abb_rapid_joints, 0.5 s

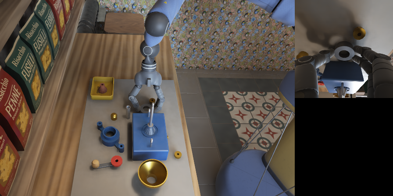R joints 113 56 -123 110 -54 13 -18, 747 -305 40, 10 31 -95, -95 31 -1, 50, tips 0 -37 176, 15 36 178, -15 36 178. Torso joints 590. Camera 1049 344 843, -29 -63 -72, -93 36 7
MoveAbsJ [112.6,55.7,-123.5,109.7,-54.0,12.6,-17.8], vmax, fine, tool0;
g_MoveTo 50.2;
Set_thumb [0.0,-37.1,176.4];
Set_index [15.2,35.5,177.9];
Set_middle [-15.2,35.7,177.9];
Set_torso [590.0];

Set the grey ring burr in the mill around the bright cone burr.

MoveAbsJ [115.6,55.7,-123.1,110.2,-55.9,14.8,-16.7], vmax, fine, tool0;
g_MoveTo 34.4;
Set_thumb [0.0,-17.4,170.5];
Set_index [15.2,20.3,173.9];
Set_middle [-15.2,20.4,173.9];
